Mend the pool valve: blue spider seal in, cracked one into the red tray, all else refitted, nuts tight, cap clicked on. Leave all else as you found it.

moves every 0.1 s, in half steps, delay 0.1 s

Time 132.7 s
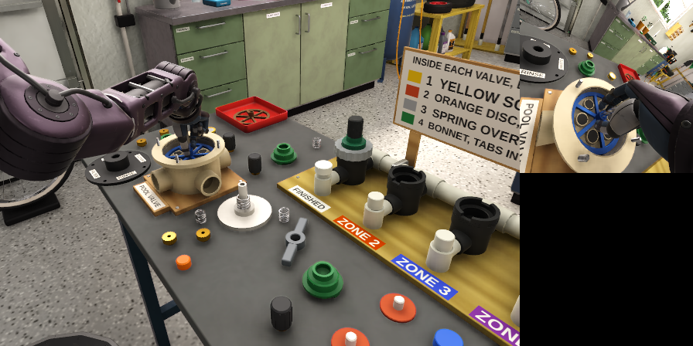C532 R458593433496600503502497600023t513522604i522557605m505558605r492536548l482534544e440541346

R498420501t500500501r500500503l500500502e519474493
R500420500499498498500t500500501m500500501r500501503l500501503e519474493
R512436490499498498500r500500502
R526458474
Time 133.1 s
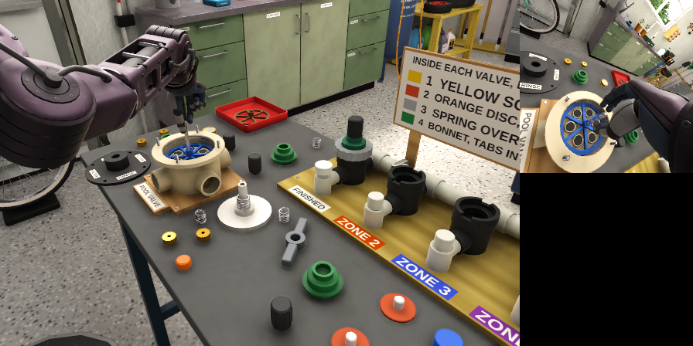C532 R458578433497600503502497600028t513519604i520560605m505560605r492535553l482533547e444536345

R546488454
R562510438497500499500r500499501
R570528431
R570538431499498498500
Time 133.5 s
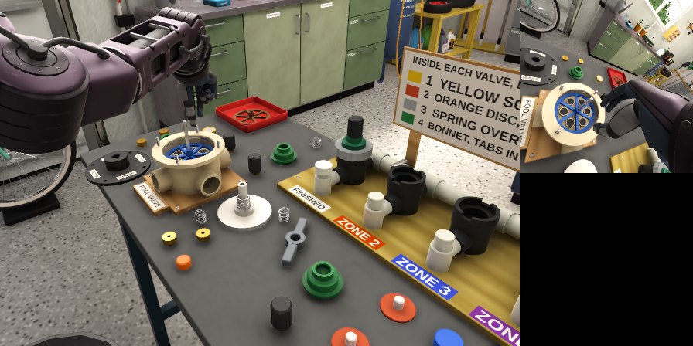C532 R467574424497600502501498600028t513519605i520560605m505560606r492534555l482534549e446529339

R566548433498498497500
R561556437l501499501
R552558447498498497500
R539560458
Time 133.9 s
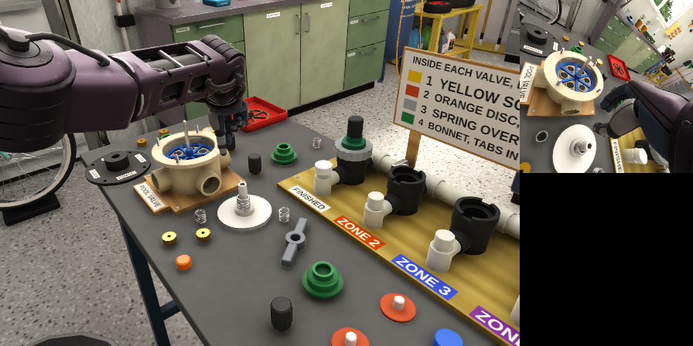C532 R482583410499600501500499600028t513519605i520560605m505560606r492534555l482534549e445527335

R523548476
R509534492
R502518499
hold
